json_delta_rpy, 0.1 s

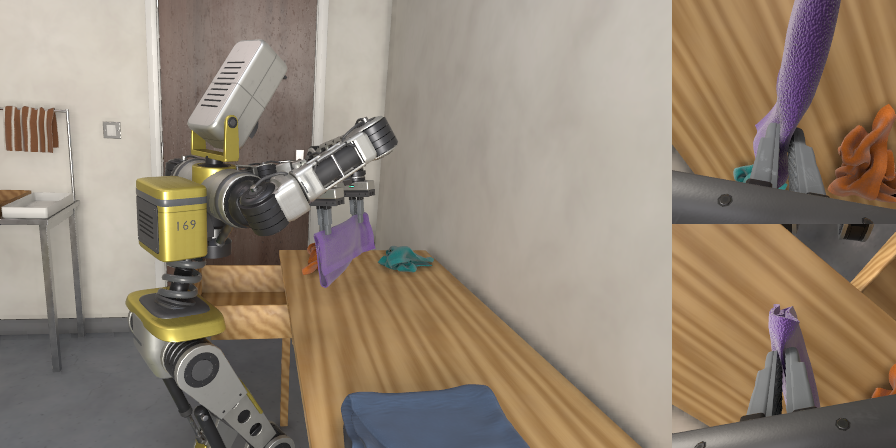R 369 -23 997, 5 -13 -99, -33 93 -14, 6. L 546 42 996, 5 -13 -99, -34 93 -14, 10. Base. Camera -491 -1118 1363, 61 75 -24, 78 -62 5

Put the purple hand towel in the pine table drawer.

{"right": {"grip": 0.07}, "left": {"grip": 0.05}, "base": {"forward": 0.0, "left": 0.0, "turn_left": 3.6}}
